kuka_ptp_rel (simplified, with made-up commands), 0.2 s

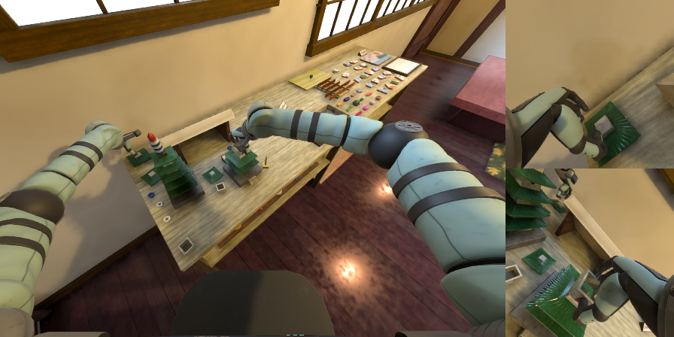R joints 85 30 -77 81 78 -59 51, 569 47 141, -1 0 -100, 76 65 0, 24, tips 13 15 90, 13 65 91, 5 38 53. L joints 51 53 -36 48 56 -61 73, 640 519 53, 8 -8 -99, -70 -71 0, 26, tips 13 -13 90, 13 -66 92, 5 -36 62. Torso joints 239. Base. Head 0 46. Camera 142 2 595, 60 0 -80, 0 -100 0

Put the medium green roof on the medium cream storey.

R: PTP_REL {A1 -0.05, A2 0.19, A3 0.01, A4 0.24, A5 -0.03, A6 -0.03, A7 0.07}
R: GRIP(8.8)
L: GRIP(26.4)
